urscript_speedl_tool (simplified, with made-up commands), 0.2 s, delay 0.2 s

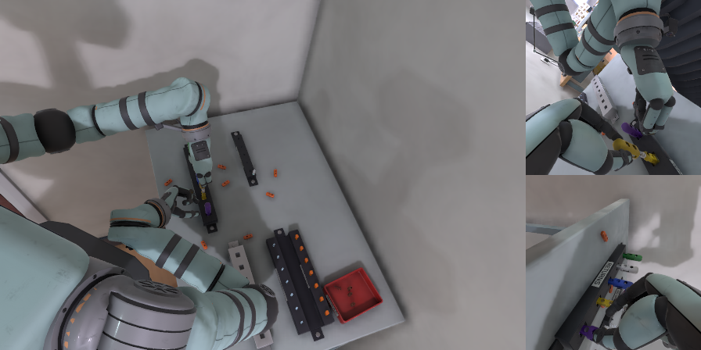R -95 809 404, 72 68 10, -14 0 99, 11, tips 13 23 105, 13 55 105, 6 37 62. L -79 760 451, 1 100 1, -38 -1 93, 4, tips 13 -27 105, 14 -50 106, 6 -37 53. Base. Camera 865, 7 85 53, 100 -9 0

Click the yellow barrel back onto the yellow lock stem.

right: speedl(in_tool([0.000, -0.003, 0.000, 0.00, 0.00, 0.00]), a=5)
right: rq_move(220)
right: set_thumb([0.000, 0.000, 0.000])
right: set_index([0.000, 0.000, 0.000])
right: set_middle([0.000, 0.000, 0.000])
left: speedl(in_tool([0.002, -0.001, 0.003, 0.00, 0.01, -0.05]), a=5)
left: rq_move(255)
left: set_thumb([0.000, 0.000, 0.000])
left: set_index([0.000, 0.000, 0.000])
left: set_middle([0.000, 0.000, 0.000])
set_base([0.000, 0.000, 0.00])
